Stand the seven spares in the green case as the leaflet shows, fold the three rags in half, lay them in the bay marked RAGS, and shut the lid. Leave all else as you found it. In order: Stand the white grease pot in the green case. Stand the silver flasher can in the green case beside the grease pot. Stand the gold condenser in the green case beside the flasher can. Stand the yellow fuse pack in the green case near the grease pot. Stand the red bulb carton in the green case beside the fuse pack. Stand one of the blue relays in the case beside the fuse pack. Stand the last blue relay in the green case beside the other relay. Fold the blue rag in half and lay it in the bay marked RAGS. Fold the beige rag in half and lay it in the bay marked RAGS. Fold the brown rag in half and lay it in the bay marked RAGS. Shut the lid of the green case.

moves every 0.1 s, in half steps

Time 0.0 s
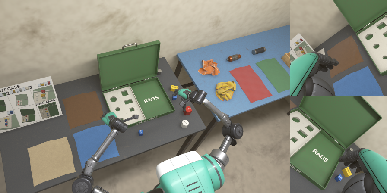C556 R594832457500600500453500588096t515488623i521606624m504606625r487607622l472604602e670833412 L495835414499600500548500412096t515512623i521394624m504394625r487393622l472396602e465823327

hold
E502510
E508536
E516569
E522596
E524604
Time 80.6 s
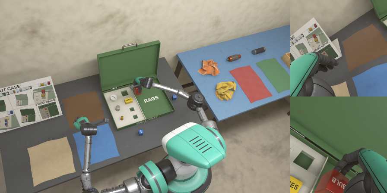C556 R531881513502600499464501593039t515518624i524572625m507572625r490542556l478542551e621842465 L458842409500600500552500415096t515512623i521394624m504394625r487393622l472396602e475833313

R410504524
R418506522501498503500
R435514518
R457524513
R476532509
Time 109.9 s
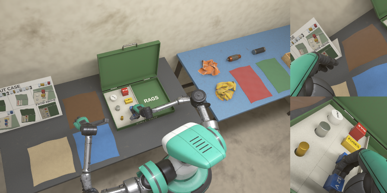C556 R532902469500600500455500589024t514526624i524566625m506565625r490543556l478542551e625834466 L458842409500600500552500415096t515512623i521394624m504394625r487393622l472396602e475832313

Rt500499500i500501500m500501500
Rt500499500i500502500m500501500
Rt500498500i500502500m500502500
Rt500498500i500503500m500503500
Rt500496500i500503500m500504500
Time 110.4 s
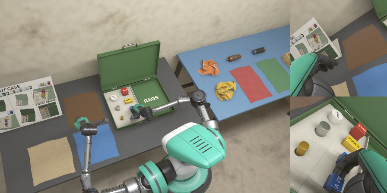C556 R532902469500600500455500589029t514524624i524569625m506568625r490543556l478542551e625834466 L458842409500600500552500415096t515512623i521394624m504394625r487393622l472396602e475832313

Rt500497500i500503500m500504500r500498503l500500502
Ri500502500m500503500r500498506l501498505
Ri500502500r500499504l500499503
Rt501500500r500501505l501498505
hold
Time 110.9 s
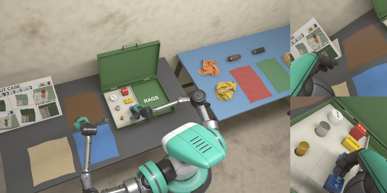C556 R532902469500600500455500589036t514521624i524572625m506572625r490541561l478540556e625834466 L458842409500600500552500415096t515512623i521394624m504394625r487393622l472396602e475832313

Rr500501503
Rr500500502l500500502
hold
R500496500r500499501
R500484500r500499501
R500468500
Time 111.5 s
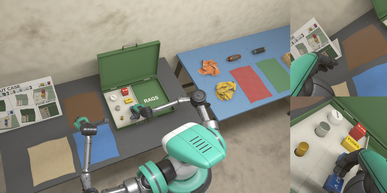C556 R532901469500600500455500589036t515521624i524572625m506572625r490541565l479539560e625833466 L458842409500600500552500415096t515512623i521394624m504394625r487393622l472396602e475832313

R500454500
R502446504t500499500m500501500
R510444514
R520444524t500498500i500502500m500502500
R531444538501498498500
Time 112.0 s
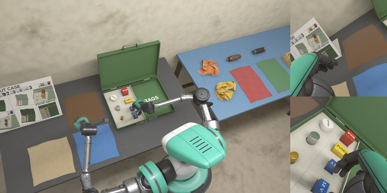C556 R534888472500600500455500589038t515520624i524573625m506574625r490540566l479539560e629828466 L458842409500600500552500415096t515512623i521394624m504394625r487393622l472396602e475832313

R538444549501496498500t500498500i500502500m500502500
R542446554
R542446554500498500500t500498500i500502500m500502500
R538450549500498500500m500501500
R533460542m500501500
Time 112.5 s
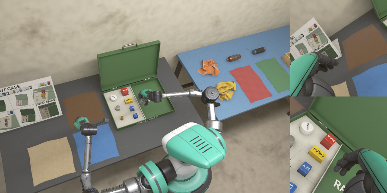C556 R544874484500600500452500588043t515518624i524576625m506576625r490540566l479539560e642823466 L458842409500600500552500415096t515512623i521394624m504394625r487393622l472396602e475832313

R525470532
R517478522
hold
R503496502
hold
hold
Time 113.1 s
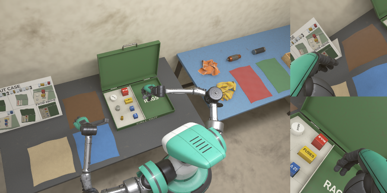C556 R548870489500600500452500588044t515517624i524576625m506577625r490540566l479539560e645823465 L458842409500600500552500415096t515512623i521394624m504394625r487393622l472396602e475832313

R500500500
R500500500500498500500 B499504500
B498511500
B497519500
B496525500
B494532500
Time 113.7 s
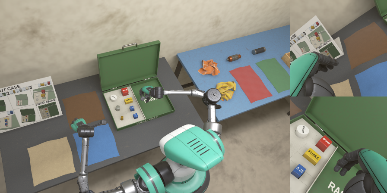C556 R543870485500600500451500587044t515517624i524576625m506577625r490540566l479539560e641823461 L453842405500600500552500415096t515512623i521394624m504394625r487393622l472396602e470832308

B493538501
B492543501
B492547500
B491551500
B491554500
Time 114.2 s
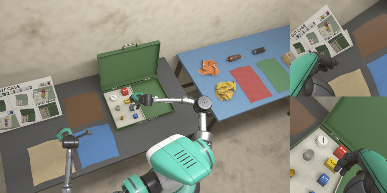C556 R528870471500600500451500587044t515517624i524576625m506577625r490540566l479539560e624823446 L438842392500600500552500415096t515512623i521394624m504394625r487393622l472396602e453832293

B490556501
B490557500
B489557501
B490557500
B490555501
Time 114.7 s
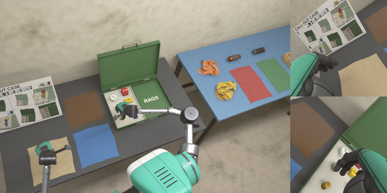C556 R504870450500600500451500587044t515517624i524576625m506577625r490540566l479539560e602823427 L414842370500600500553500415096t515512623i521394624m504394625r487393622l472396602e431832273

B491553500
B491549501
B492545500
B493540500
B494535500
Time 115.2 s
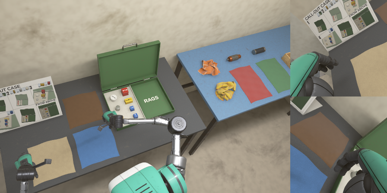C556 R485870433500600500451500587044t515517624i524576625m506577625r490540566l479539560e583823410 L395842353501600500553500415096t515512623i521394624m504394625r487393622l472396602e413832257

B495529501
B496522501
B497515500
B499508500
hold
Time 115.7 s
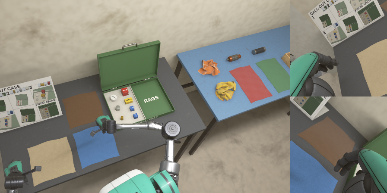C556 R477869426500600500451500587044t515517624i524576625m506577625r490540566l479539560e575823403 L387842345501600500553500415096t515512623i521394624m504394625r487393622l472396602e405832249

hold
hold
hold
hold
hold
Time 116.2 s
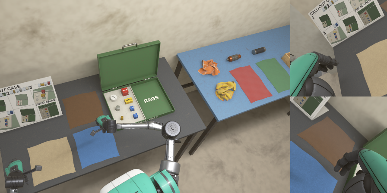C556 R477870426500600500451500587044t515517624i524576625m506577625r490540566l479539560e575823403 L388842346500600500553500415096t515512623i521394624m504394625r487393622l472396602e405832249

R500500500499502502500
R499498502498506503500
R493498503496510507500
R489496503492516509500
R486494503489520514500
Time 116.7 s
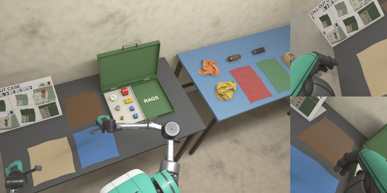C556 R476869426496600497457501590044t515517624i524576625m506577625r490540566l479539560e574823403 L388842346500600500553500415096t515512623i521394624m504394625r487393622l472396602e405832249

R483492504487526518500
R481492507484532521500
R479492508481538523500
R476490508479542527500
R474490512475548529500
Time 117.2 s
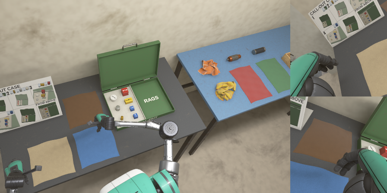C556 R470867428474596486484510598044t515517624i524576625m506577625r490540566l479539560e572825404 L388842346500600500553500415096t515512623i521394624m504394625r487393622l472396602e405832249

R472486515473552532500
R473488516470558533500
R472486518466562535500
R473488523463566536500
R473488523462568538500
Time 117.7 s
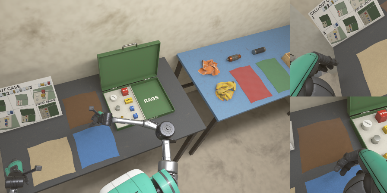C556 R461863432440578484526538588044t515517624i524576625m506577625r490540566l479539560e567828404 L388842346500600500553500415096t515512623i521394624m504394625r487393622l472396602e405832249

R477490526461572537500
R480492528457576534500
R484494530454580535500
R488500530453582534500
R491504530448582534500
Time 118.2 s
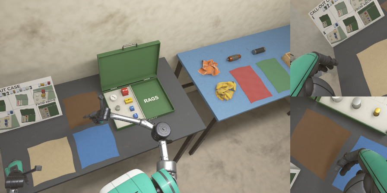C556 R455861440416553510552577537044t515517624i524576625m506577625r490540566l479539560e562832404 L388842346500600500553500415096t515512623i521394624m504394625r487393622l472396602e405832249

R495508527448584531500
R497514524446586530500
R501520522444586526500
R503522518443586523500e479526496
R504526512442584520500
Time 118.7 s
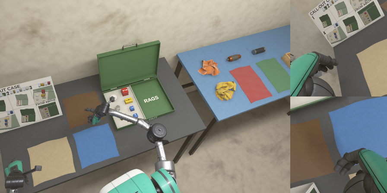C556 R455865448426547548530587461044t515517624i524576625m506577625r490540566l479539560e557837404 L388842346500600500553500415096t515512623i521394624m504394625r487393622l472396602e405832249

R506530506442584518500
R508530503441582515500
R507532497443580512500
R505532492443576509500e483524494
R505532489444572507500e483526494
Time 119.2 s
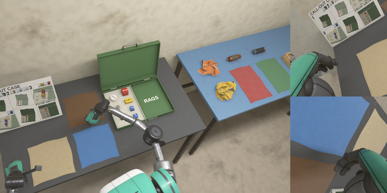C556 R458874449460569561475556421044t515517624i524576625m506577625r490540566l479539560e552842403 L388842346500600500553500415096t515512623i521394624m504394625r487393622l472396602e405832249

R504530486445570505500e484524495
R502528485447566502500
R500526481450560501500
R499522483453556499500
R497520482456550498500
